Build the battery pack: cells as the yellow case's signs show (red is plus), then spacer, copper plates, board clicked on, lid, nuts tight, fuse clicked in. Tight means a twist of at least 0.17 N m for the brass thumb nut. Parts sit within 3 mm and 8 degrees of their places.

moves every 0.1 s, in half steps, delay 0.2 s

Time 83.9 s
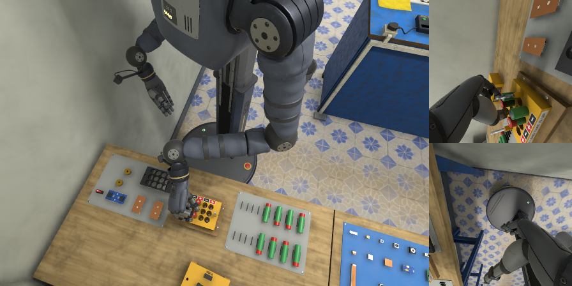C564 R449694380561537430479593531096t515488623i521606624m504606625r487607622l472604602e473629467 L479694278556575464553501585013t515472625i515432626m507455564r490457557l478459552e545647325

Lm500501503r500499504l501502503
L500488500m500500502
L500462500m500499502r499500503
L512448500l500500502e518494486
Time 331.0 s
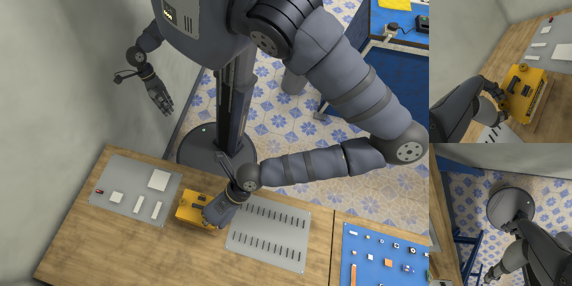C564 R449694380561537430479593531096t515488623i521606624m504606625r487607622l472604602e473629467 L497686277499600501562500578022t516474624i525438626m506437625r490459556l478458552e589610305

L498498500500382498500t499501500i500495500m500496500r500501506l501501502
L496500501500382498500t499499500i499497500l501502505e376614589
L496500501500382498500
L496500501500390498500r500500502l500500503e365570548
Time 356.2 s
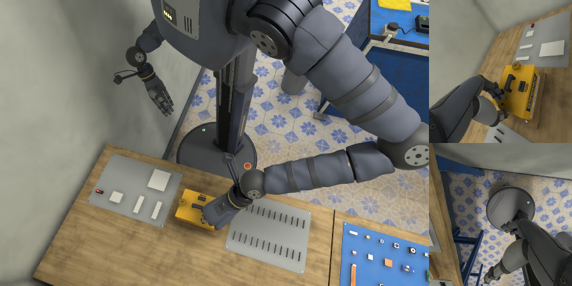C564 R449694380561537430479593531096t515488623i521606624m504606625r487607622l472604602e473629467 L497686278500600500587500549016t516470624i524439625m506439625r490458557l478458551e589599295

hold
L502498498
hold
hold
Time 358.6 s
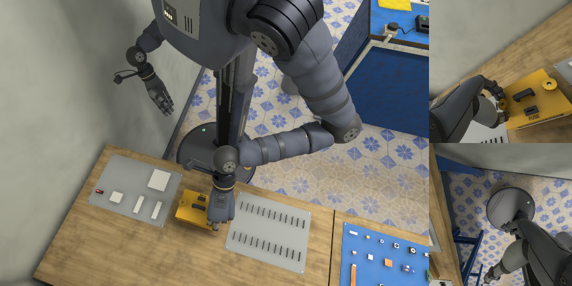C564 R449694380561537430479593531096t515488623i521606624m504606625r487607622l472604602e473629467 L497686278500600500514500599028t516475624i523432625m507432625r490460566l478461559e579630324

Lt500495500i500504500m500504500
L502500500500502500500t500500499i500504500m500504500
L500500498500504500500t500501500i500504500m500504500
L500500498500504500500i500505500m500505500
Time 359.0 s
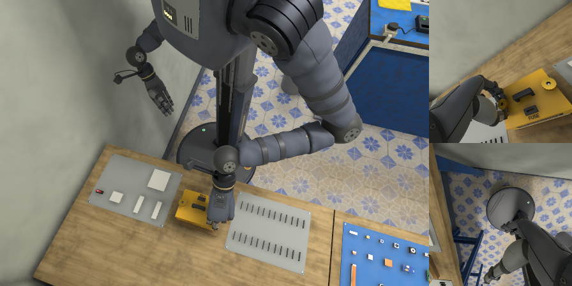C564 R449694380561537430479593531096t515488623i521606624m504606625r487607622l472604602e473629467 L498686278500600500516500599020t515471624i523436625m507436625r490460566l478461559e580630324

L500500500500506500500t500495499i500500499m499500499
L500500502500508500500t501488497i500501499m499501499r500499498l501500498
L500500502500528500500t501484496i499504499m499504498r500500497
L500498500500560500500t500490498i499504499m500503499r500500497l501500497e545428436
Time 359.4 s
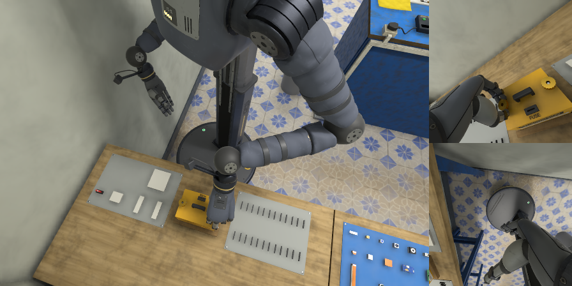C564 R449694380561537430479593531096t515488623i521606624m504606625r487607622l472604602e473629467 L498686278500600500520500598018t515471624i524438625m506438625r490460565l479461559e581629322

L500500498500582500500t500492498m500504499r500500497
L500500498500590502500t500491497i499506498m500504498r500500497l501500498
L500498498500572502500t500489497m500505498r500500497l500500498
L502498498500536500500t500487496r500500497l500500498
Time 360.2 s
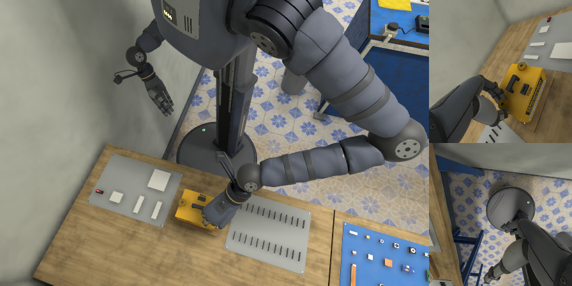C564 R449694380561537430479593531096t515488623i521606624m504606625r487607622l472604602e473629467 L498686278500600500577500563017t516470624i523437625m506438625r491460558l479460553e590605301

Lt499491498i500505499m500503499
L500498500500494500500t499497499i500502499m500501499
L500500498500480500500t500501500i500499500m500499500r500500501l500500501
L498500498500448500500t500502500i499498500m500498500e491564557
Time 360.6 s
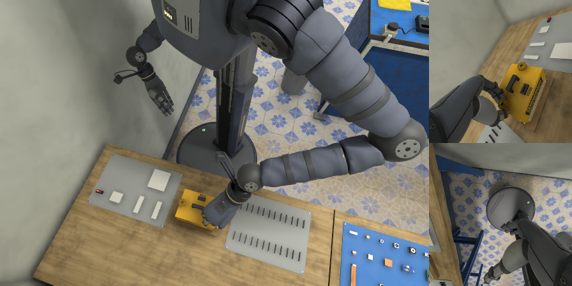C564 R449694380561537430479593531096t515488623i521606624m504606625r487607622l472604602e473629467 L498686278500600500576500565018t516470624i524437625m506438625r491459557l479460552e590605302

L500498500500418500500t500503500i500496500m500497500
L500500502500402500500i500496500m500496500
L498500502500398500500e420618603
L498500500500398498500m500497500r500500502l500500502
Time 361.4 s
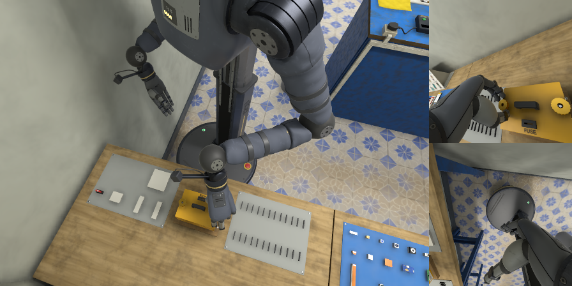C564 R449694380561537430479593531096t515488623i521606624m504606625r487607622l472604602e473629467 L498686277499600500462500593028t515475624i523432625m506432625r491460561l479460555e562643334

L498500502500466500500r500500502l500500502e458514506
L500500500500488498500
Lr499500502
Ll500500501
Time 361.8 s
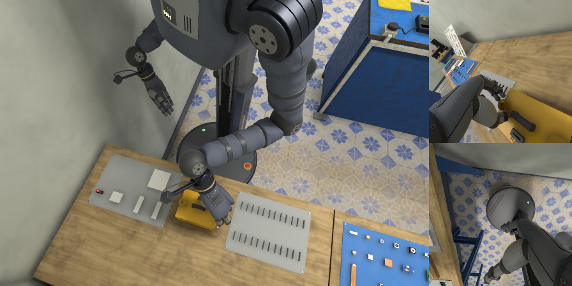C564 R448694380561537430479593531096t515488623i521606624m504606625r487607622l472604602e473629467 L497686277500600500434500576028t515475624i523432625m506432625r491460564l479461558e550647338

Ll500500501
Lt500496500i500503500m500503500r500499501
Lt500488500i500511500m500511500
L502500500500502500500t500489500
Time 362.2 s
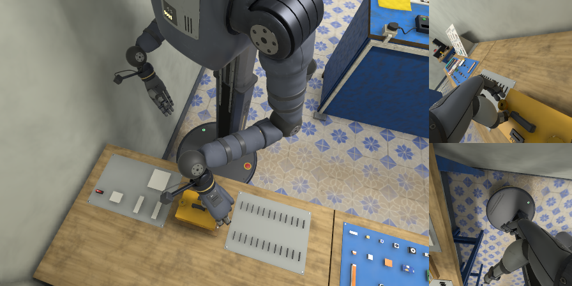C564 R449694380561537430479593531096t515488623i521606624m504606625r487607622l472604602e473629467 L497686277500600500434500575026t515474624i523433625m506432625r490460565l479461559e550647337

L502500500500504500500t501493498i500502499m500501499l500499500
Lt502478491i499505496m500506495r500500497l501499498
L500502500500504500500t503466483i498512494m499512492
L502500498500504500500t503466484i497514495m499514493r500500497l501500497
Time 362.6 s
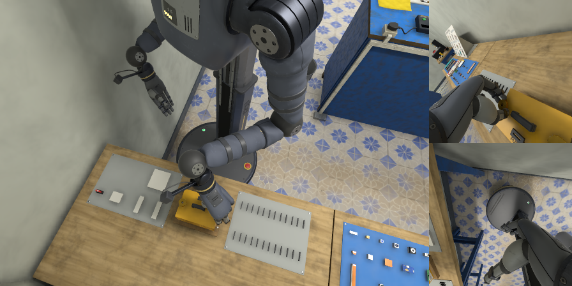C564 R449694380561537430479593531096t515488623i521606624m504606625r487607622l472604602e473629467 L497686278500600500436500577017t516469624i524438625m506437624r490460565l479461558e551647337

L504498497500506500500t503467484i497516494m500516493r500500497
L504498497500512500500l500500498
L504498497500528500500r500500497l500500498
L504498497500542500500t502467484l500499498
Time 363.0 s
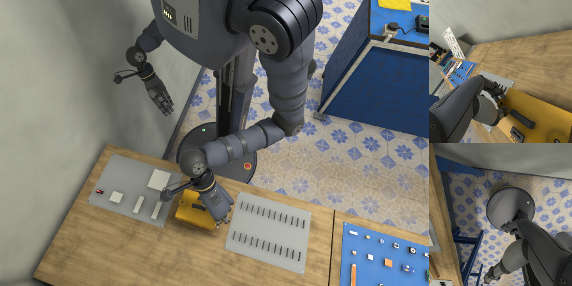C564 R448694380561537430479593531096t515488623i521606624m504606625r487607622l472604602e473629467 L497686278500600500440500580014t517467624i524439624m506437624r490460561l479461555e553647337

L504498497500548500500t501467484r500499497l500499498
L502498498500548500500e564468473
L502498498498550500500t498467484r500499498l500499498
L502498498498548500500
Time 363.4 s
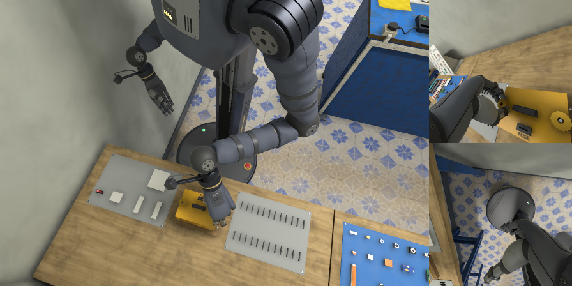C564 R449694380562537430479593531096t515488623i521606624m504606625r487607622l472604602e473629467 L497686278500600500472500596014t520467624i523439624m506438624r490459558l478459553e564642333

L502498498500530500500
L502498498500512500500t497467484i498515495m499514494r500499499
hold
hold
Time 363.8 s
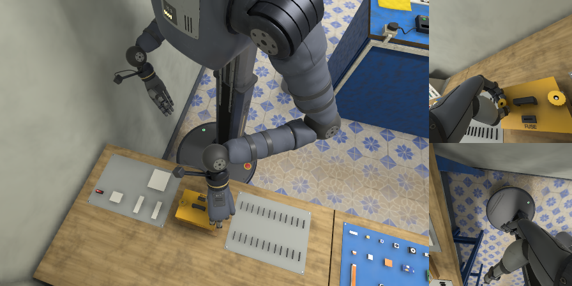C564 R449694380561537430479593531096t515488623i521606624m504606625r487607622l472604602e472629467 L497686278500600500490500599014t520467624i524439624m506439624r490458557l478459551e572637330

L502498498500520500500t495467484r499499499
L502498498500536500500
L504498497500528500500
L504498497500512502500
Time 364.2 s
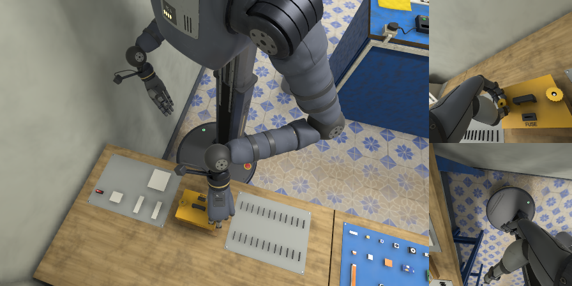C564 R448694380561537430479593531096t515488623i521606624m504606625r487607622l472604602e472629467 L497686278500600500503500600013t520467623i524439625m505438624r490457556l478459551e576634328

Lt494468484
hold
L501498496498504498500
L501498496498520498500t493468484
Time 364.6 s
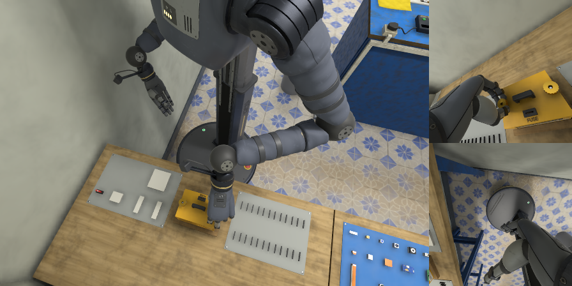C564 R448694380561537430479593531096t515488623i521606624m504606625r487607622l472604602e473629467 L497686278499600501507499600013t520467623i524439625m505438624r490457556l478459551e577632327

L501498496500536500500e536460463
L503498495500528500500
L503498495500512500500t492468484
hold
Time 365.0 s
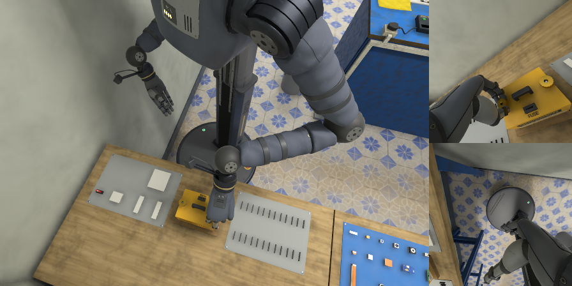C564 R449694380561537430479593531096t515488623i521606624m504606625r487607622l472604602e473629467 L497686278500600500524500597013t520467623i524439625m505439624r490457556l478459551e582627322

hold
L501500496500510500500
L501500496500520500500
hold
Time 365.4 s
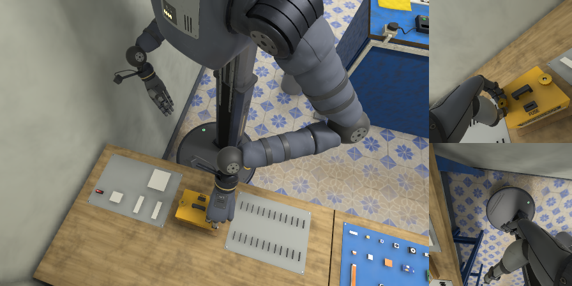C564 R448694380561537430479593531096t515488623i521606624m504606625r487607622l472604602e472629467 L498686278500600500527500596014t515467623i524438625m505439624r490457556l478459551e583626321

hold
hold
L501498496498512500500
L501498496498520500500
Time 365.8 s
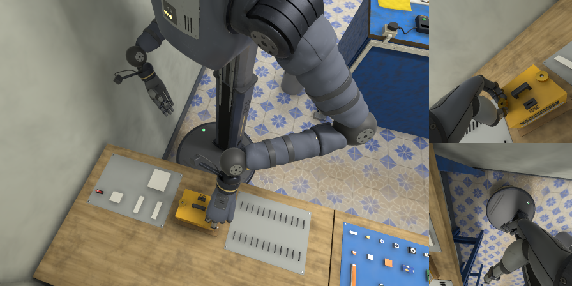C564 R449694380561537430479593531096t515488623i521606624m504606625r487607622l472604602e472629467 L498686278500600501532499595014t515467623i525438625m505439624r490457556l478459551e584624320

L501500496500516500500
hold
hold
L499498496500512500500t496468485i497517493
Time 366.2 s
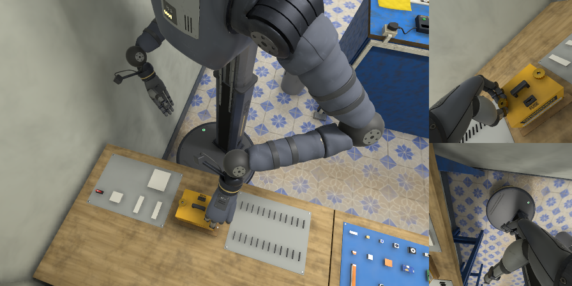C564 R449694380561537430479593531096t515488623i521606624m504606625r487607622l472604602e472629467 L498686278500600500541500591014t516467623i525438625m505439624r490457556l478459551e586621317

L499498496500520500500
L501500496500516500500
hold
hold
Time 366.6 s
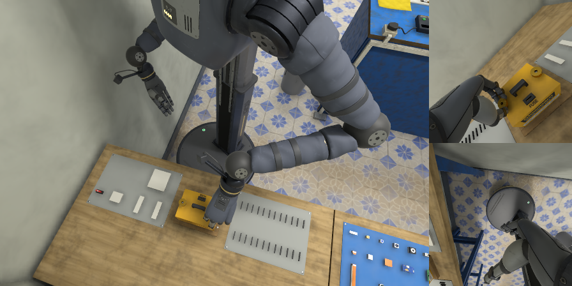C564 R449694380561537430479593531096t515488623i521606624m504606625r487607622l472604602e472629467 L498686278500600501548500588013t516467623i526439625m505439624r490457556l478459551e587618315

L500500500500500500500
hold
hold
hold
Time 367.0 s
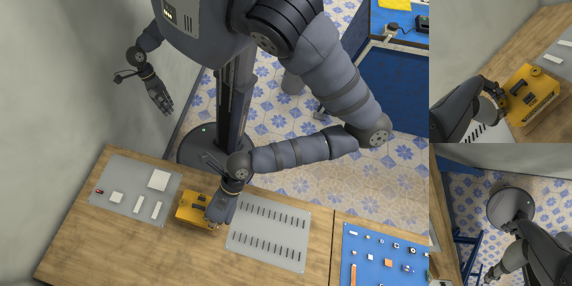C564 R449694380561537430479593531096t515488623i521606624m504606625r487607622l472604602e472629467 L498686278500600501548500588013t516467623i526439625m505439624r490457556l478459551e587619315

L500500500500500500500
hold
hold
hold
Lt497470486
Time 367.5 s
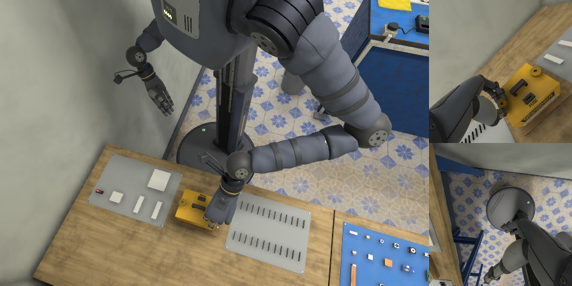C564 R449694380561537430479593531096t515488623i521606624m504606625r487607622l472604602e472629467 L498686278500600501547500588013t516467623i526439625m505439624r490457556l478459551e587619315

L499500496500496500500t497485495i497507498m501507498
L499498494500490500500t500501500i500499500m500500501
L499498494498486500500t500501500i500498500m500498500
L499500496498488498500t499501500i501497500m500497500
L500500498500492500500t499501499i501496500m500496499
L500498498500496500500t498508499i500492500m500491500r500501502l500501502
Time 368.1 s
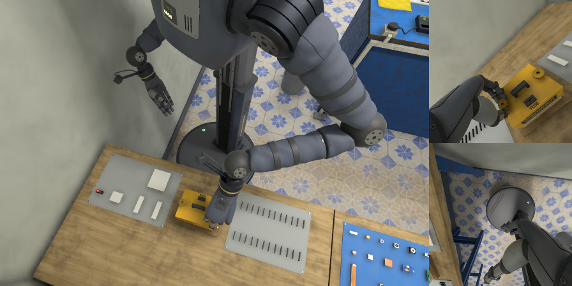C564 R449694380561537430479593531096t515488623i521606624m504606625r487607622l472604602e472629467 L498686278499600500540500592018t517471624i526437625m505438625r490457556l478459551e585622318

L500490498t498511500i499491501m501491501r500501504l501503503
L500484500i498493500m501493501r501503505l501502505
L500478502t500503500r500501506
L500476502
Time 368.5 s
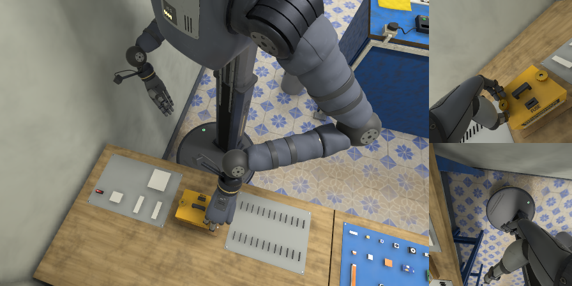C564 R449694380561537430479593531096t515488623i521606624m504606625r487607622l472604602e472629467 L497685277500600500538500593037t515480624i525428625m505428625r490459559l478461554e585622318

L500482500t500499500r500499503l500500502
Lr500500502
L500500500t500500501r500500502l500500502
hold
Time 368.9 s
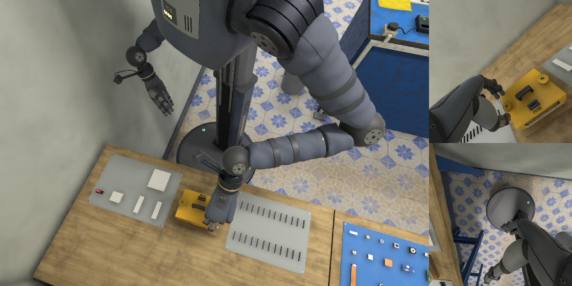C564 R449694380561537430479593531096t515488623i521606624m504606625r487607622l472604602e472629467 L498681277500600500538500593040t515481624i524426625m506426625r490459564l478461557e586621317

hold
Ll501500501
Lt500501500i499498501
Lt500507501i498490502m500508497
Lt500518501i495480501m499522480
Lt500526499i493475498m500528461
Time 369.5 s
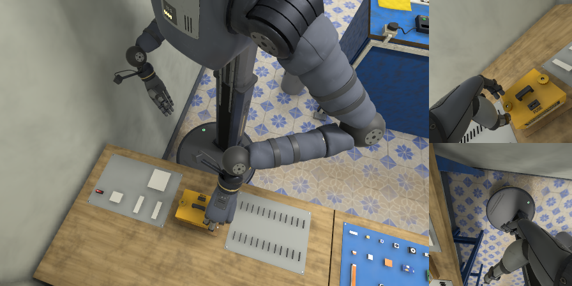C564 R449694380561537430479593531096t515488623i521606624m504606625r487607622l472604602e472629467 L498681277500600500538500593043t515483625i523422626m506428624r490459566l479461560e586621317

Lt500523497i494480497m501519457
hold
Li498497499
Lm500500497
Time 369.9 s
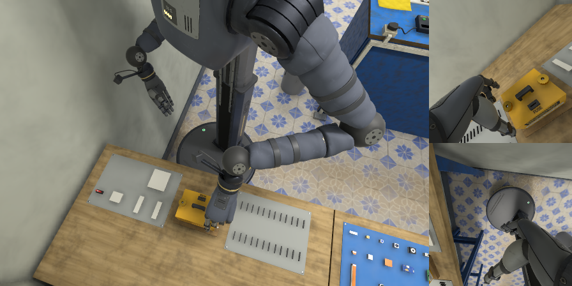C564 R449694380561537430479593531096t515488623i521606624m504606625r487607622l472604602e472629467 L498681277500600500538500593070t515510623i516395624m506457577r490459566l479461560e586621317

hold
L488492502t500486502i500507502
L469478506500498502500t500483502i500516502
L439472512503496506500t500485501i500515501
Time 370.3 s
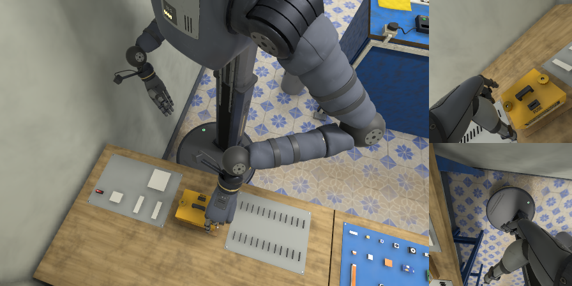C564 R449694380561537430479593531096t515488623i521606624m504606625r487607622l472604602e472629467 L497680277500600500538500593067t515509624i515397624m506457575r490459566l479461560e585622317

L406480520503496507500t500489500i500510500
L384490524503496507500t500489500i500509500e398576501
L379496525502496508500t500487500i500510500
L380500523502496510500t500489500i500510500
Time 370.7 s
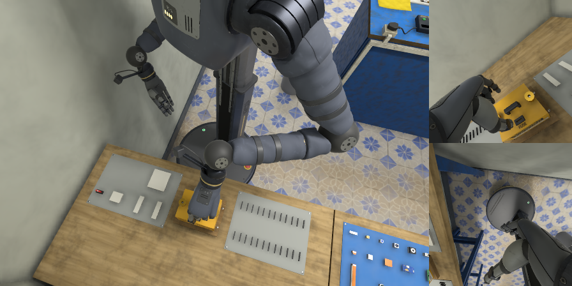C564 R449694380561537430479593531096t515488623i521606624m504606625r487607622l472604602e473629467 L476676282494600502535500594036t515488625i515417626m506457575r490459566l479461560e570634317

L381502525504496509500t500491500i500511500
L383504525504496509500t500491500i500513500
L383506525502496510500t500490500i500513500e392526512
L381510525502496510500t500496499i500507499e396518510
